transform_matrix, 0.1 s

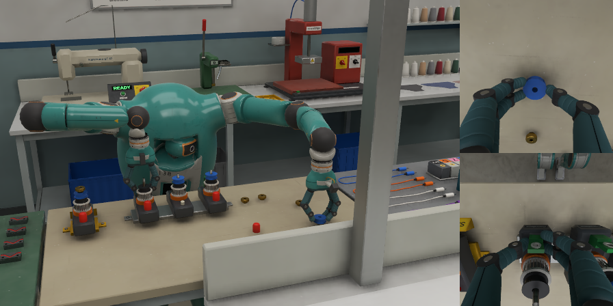R 401 -159 68, 0 0 -100, -5 100 0, 16, tips 0 -18 145, 12 15 146, -12 15 146. L 674 317 31, 0 0 -100, 0 -100 0, 29, tips 0 22 145, 12 -24 146, -12 -24 146. Base. Camera 1867 -319 688, -90 28 -33, 30 96 -1
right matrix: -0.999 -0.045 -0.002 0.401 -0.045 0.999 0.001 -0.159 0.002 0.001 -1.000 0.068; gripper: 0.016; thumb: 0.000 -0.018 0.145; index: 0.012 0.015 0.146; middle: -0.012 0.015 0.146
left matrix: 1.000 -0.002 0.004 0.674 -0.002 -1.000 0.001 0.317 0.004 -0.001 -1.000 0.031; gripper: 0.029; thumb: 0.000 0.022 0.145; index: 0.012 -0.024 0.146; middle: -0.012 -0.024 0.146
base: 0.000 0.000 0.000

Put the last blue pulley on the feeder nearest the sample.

right gripper: 0.020; thumb: 0.000 -0.021 0.145; index: 0.012 0.017 0.146; middle: -0.012 0.018 0.146
left matrix: 1.000 -0.002 0.003 0.659 -0.002 -1.000 0.001 0.283 0.003 -0.001 -1.000 0.048; gripper: 0.014; thumb: 0.000 0.008 0.140; index: 0.012 -0.011 0.142; middle: -0.012 -0.011 0.142
